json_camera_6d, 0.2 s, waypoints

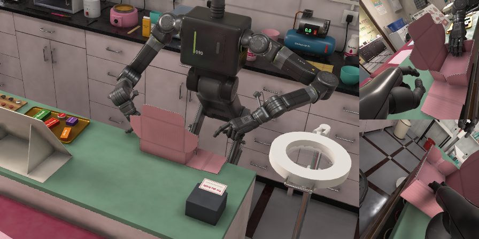R -162 86 2058, -4 86 52, 90 25 -35, 96, tips 15 -36 107, 21 130 107, 4 130 108, -12 131 104, -31 125 84. L 202 76 1870, -35 72 60, 89 4 46, 0, tips 33 -74 100, 28 -111 120, 6 -40 67, -3 -37 60, -29 -38 54. Camera 2005, 5 -84 -54
{"right": {"position": [-0.162, 0.086, 2.058], "rotation": [0.429, -0.452, 0.783, 0.902, 0.255, -0.347], "gripper": 0.096, "thumb": [0.015, -0.036, 0.107], "index": [0.021, 0.130, 0.107], "middle": [0.004, 0.130, 0.108], "ring": [-0.012, 0.131, 0.104], "little": [-0.031, 0.125, 0.084]}, "left": {"position": [0.202, 0.076, 1.870], "rotation": [-0.306, -0.693, 0.653, 0.886, 0.044, 0.462], "gripper": 0.000, "thumb": [0.033, -0.074, 0.100], "index": [0.028, -0.111, 0.120], "middle": [0.006, -0.040, 0.067], "ring": [-0.003, -0.037, 0.060], "little": [-0.029, -0.038, 0.054]}}

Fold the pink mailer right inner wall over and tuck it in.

{"right": {"position": [-0.162, 0.087, 2.059], "rotation": [0.431, -0.455, 0.779, 0.901, 0.258, -0.348], "gripper": 0.096, "thumb": [0.015, -0.036, 0.107], "index": [0.021, 0.130, 0.107], "middle": [0.004, 0.130, 0.108], "ring": [-0.012, 0.130, 0.105], "little": [-0.031, 0.123, 0.085]}, "left": {"position": [0.201, 0.076, 1.870], "rotation": [-0.309, -0.697, 0.647, 0.885, 0.039, 0.465], "gripper": 0.094, "thumb": [0.019, 0.022, 0.117], "index": [0.022, -0.128, 0.108], "middle": [0.004, -0.099, 0.116], "ring": [-0.006, -0.065, 0.110], "little": [-0.029, -0.048, 0.093]}}
